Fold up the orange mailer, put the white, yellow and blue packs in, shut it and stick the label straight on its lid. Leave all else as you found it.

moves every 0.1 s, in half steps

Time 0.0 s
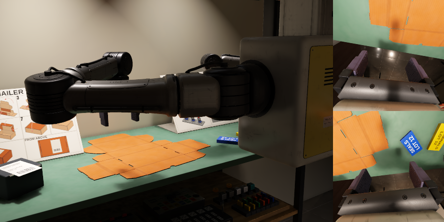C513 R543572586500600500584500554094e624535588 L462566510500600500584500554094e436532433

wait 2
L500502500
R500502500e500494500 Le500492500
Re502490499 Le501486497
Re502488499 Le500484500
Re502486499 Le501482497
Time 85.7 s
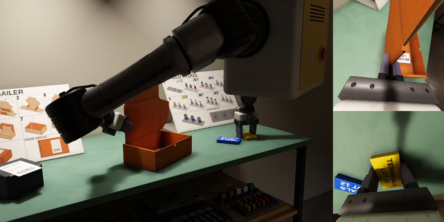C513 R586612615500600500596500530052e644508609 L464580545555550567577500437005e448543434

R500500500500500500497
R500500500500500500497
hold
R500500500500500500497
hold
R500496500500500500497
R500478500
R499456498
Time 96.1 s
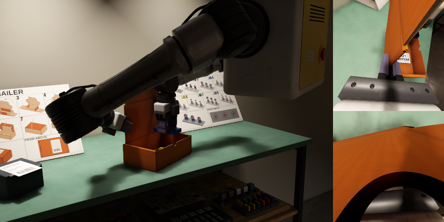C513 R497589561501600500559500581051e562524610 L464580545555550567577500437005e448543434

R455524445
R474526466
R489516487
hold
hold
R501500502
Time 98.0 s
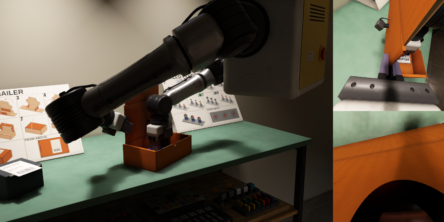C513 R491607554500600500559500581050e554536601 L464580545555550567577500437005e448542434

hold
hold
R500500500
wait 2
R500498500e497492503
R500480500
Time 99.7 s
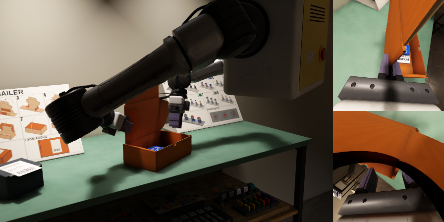C513 R508586570488593464511537592060e586523617 L464580545555550567577500437005e447543434

R548500550474452531500
R531500545484456541500
R513500540493462551500
R500500534497466556500
R498498532498468559500
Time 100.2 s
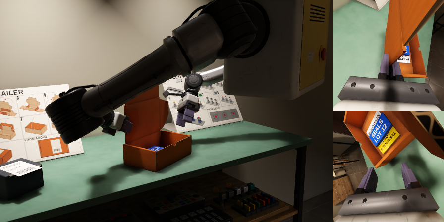C513 R515586581472579445460542581060e605525617 L464580545555550567577500437005e447543434

R500496532498470559500
R500496532500470559500
R498496532500468559500
R495496535499470557500
R479494547500478544500
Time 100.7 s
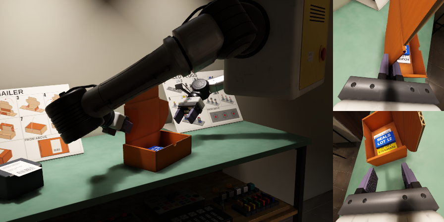C513 R514585590452557433424511564060e613531614 L464580545555550567577500437005e447543434

R458490560499486530500e459522496
R435486571500492515500e429514502
R421484574e412512501
R413486551501500502500e406510496
R418492520
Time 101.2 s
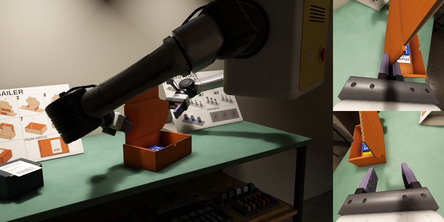C513 R498582607449550430419500559060e595536613 L464580545555550567577500437005e447543434

R438500490
R464504474
R495504472
R520502477
R528500476
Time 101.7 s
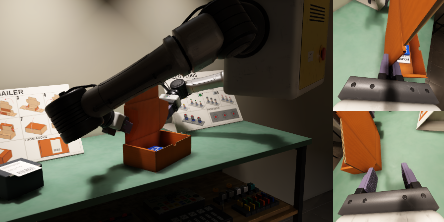C513 R491582602449550430419500559060e590538612 L464580545555550567577500437005e448543434

R526500471
R521498466
R516496459
R509496457e516490505
R500496454e505494503
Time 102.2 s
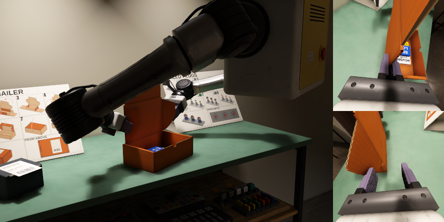C513 R496582593449550430419500559060e597537613 L464580545556550566576500435005e448543434

R488494457
R478496459500500500460
R471496461500500500460
R467494462500500500460
R467496464499496498500
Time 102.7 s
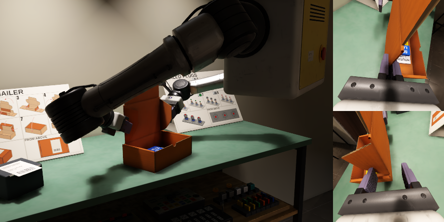C513 R491580583449550430419500558060e594538612 L464580545555550567577500437005e448542434

R471498467500492500500
R481500479500492500460
R491500492500496500460
R498500501500500500467
hold
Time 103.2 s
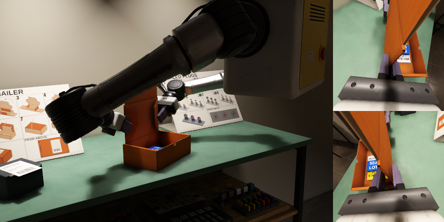C513 R487580578453550427416500554020e589539611 L464580545554550567578500437005e448542434

R498500501
hold
hold
hold
R496500499500498500500
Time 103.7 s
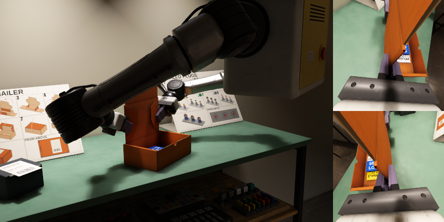C513 R487580579453550427416500554006e589539611 L464580545555550567577500436005e448542434

R491500499500494500500
hold
hold
R497500497
R499500496500500500540
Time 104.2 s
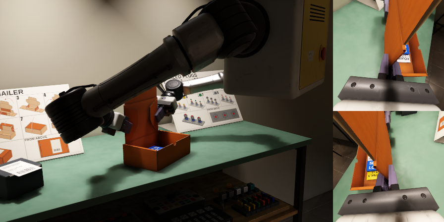C513 R486580579455550426415500552006e587539611 L464580545554550567578500437005e448542434

R497500497500500500540
R497500497500500500540
R497500497498500501540
R499500498500500500540
R500502500500500500540e499494504
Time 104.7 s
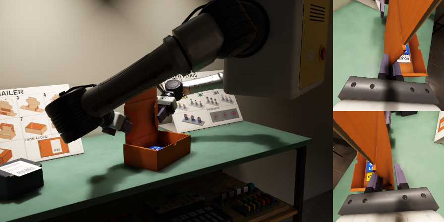C513 R486580578455550426414500552030e586539611 L464580545554550567578500437005e448542434

R500500500500500500540
R500500500500500500540
hold
hold
hold
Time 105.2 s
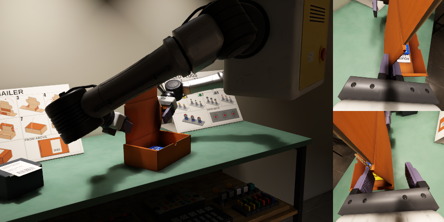C513 R486580578455550426414500552079e586539611 L464580545555550567577500437005e447543434

hold
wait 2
R500500500500502500500
R504500505500506500500
R511500513500510500500
R526500527500508500500
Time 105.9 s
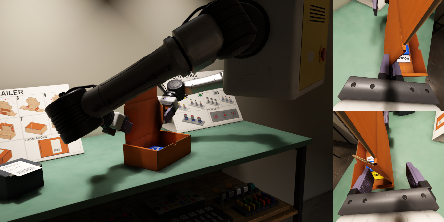C513 R487580579452550427416500555080e589538612 L464580545554550567577500437005e447543434

R537500545
R551500566
R556496583501500497476e541480510
R543484576510498491500e524464515
R518464557517496482500e498452520
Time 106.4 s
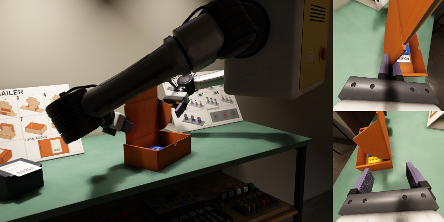C513 R500578598454555430417501556079e598534614 L465580545555550567577500437005e447542434

R488444533527492472500e467440521
R468428517535490466500
R457420510538490461500
R458420507538490461500
R455424498538492461500
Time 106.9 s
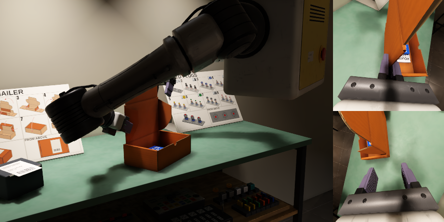C513 R491558602483585450415513551056e583517618 L464580545555550567577500437005e448543434

R451434484536492463500
R443452460535494464500e390440472
R437466436533496466500e380448459
R433476423530498469500e380458446
R433484416527498472500
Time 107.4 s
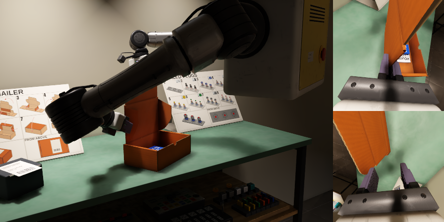C513 R477548590511596476418523553055e553502610 L464580545555550567577500437005e447543434

R440494412519498479500
R446504410511498488500
R461510431504500494500
R478508450
R500504468
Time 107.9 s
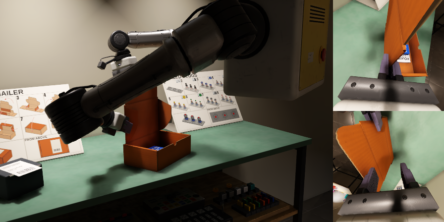C513 R464548569522596485420526555055e534501596 L464580545555550567577500437005e447543434

R518502477e507496508
R531504479497500497500
R535508478493500492500
R536518476489500487500
R534526476489500485500
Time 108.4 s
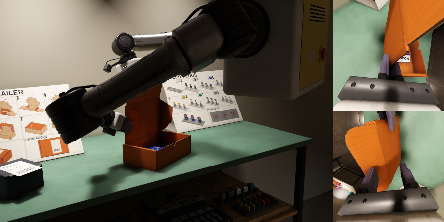C513 R471550564527594481422533553055e537503598 L465580545554551567577502436005e448543434

R531536479489500485500
R528546483491498484496 L498498501499498496540
R523548486494498487500 L498496501497498497540
R516550491495500491488 L498496501497498497540
R508546498 L500496500499500498540
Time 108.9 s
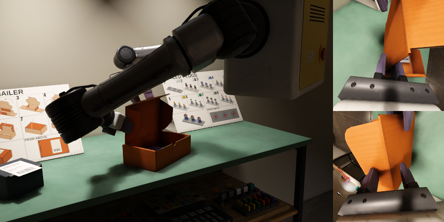C513 R478560559539588472427548549050e537510597 L464580545555550567577500436020e448543434

R503542501502500499481e499514496 L500500500500500500540
R499534503 L500502500500500500540
R495524504503500503500 L500502500500500500540
R497516503 L502500499500500500537
R499510503
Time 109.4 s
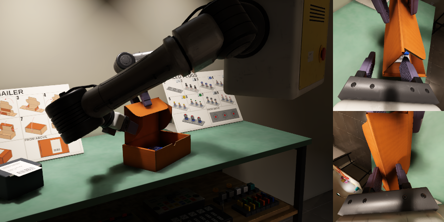C513 R477565560539588474427547550036e536513597 L464580545555550567577501436061e448543434

hold
hold
hold
hold
R503510501504502507496 L492500496499490498500
R506512500509502514500 L482498489499484498500
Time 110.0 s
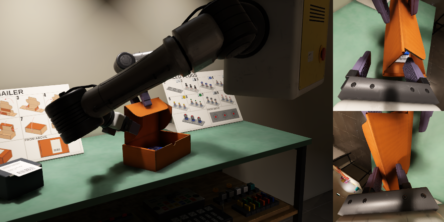C513 R477565560539588474427547550037e537513597 L464580545554550567578501437080e448543433

R515516495516502522500 L476500470499488498500
R524520488520502529495 L475500454
R531524484524500534500 L466502440
R534530481529500539500 L457500432e501488443
R536534480530500541500 L452500429e501486443
